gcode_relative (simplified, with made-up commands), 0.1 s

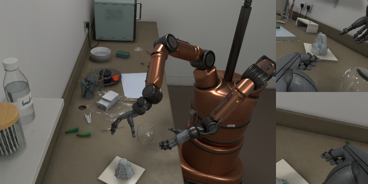R 643 -464 137, 59 5 -80, -2 -100 -8, 81, tips 12 -11 103, 18 86 105, 3 90 105, -11 90 102. L 536 -289 73, -19 -90 -39, -98 21 1, 81, tips 12 19 99, 18 -97 100, 3 -98 101, -11 -98 98. Camera 1496 -216 957, -81 -18 -56, -25 97 4

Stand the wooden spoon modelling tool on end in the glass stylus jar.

T1 G91 G1 X-20.6 Y-6.5 Z-3.3 A0.1 B1.5 C-3.2 S80.6
T2 G91 G1 X1.4 Y7.5 Z7.7 A3.3 B-0.9 C1.0 S80.4
